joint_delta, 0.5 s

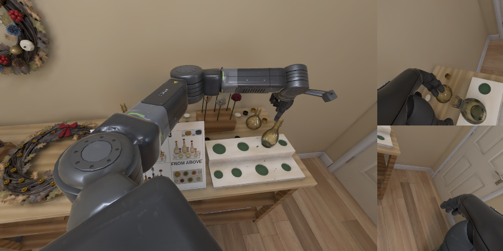R joints -54 65 68 127 83 -70 3, 302 -441 1083, 0 0 -100, 98 20 0, 96, tips 15 -12 123, 21 106 124, 4 106 125, -13 107 122, -28 104 102. L joints 82 35 -80 79 49 -77 66, 625 221 1057, 0 0 -100, -94 -34 0, 48, tips 15 -15 124, 23 -78 125, 7 -78 125, -10 -40 66, -22 -39 59. Torso joints 388. Base. Head 53 46. Camera 41 61 1482, 42 56 -72, 79 -61 0

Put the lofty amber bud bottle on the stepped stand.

R500500501500501499499500t500500500i500500500r500500500l500500500 L480674521706491386644501t500500500i500500500m500500500r500501500l500500499 B500500500
